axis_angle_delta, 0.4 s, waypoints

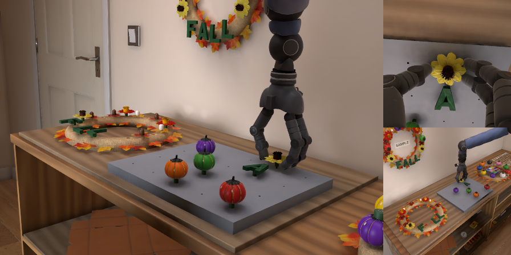R 785 -517 68, 0 0 -100, -31 -95 0, 53, tips 0 -38 177, 15 37 178, -15 37 178. Camera -162 -802 372, 85 47 -24, 49 -87 3

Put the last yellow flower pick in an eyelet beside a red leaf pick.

position: -0.5 0.8 4.0; rotation: -0.26 0.83 -0.49 0.1; gripper: 4.9; thumb: 0.0 0.1 0.0; index: 0.0 -0.1 0.0; middle: 0.0 -0.2 0.0
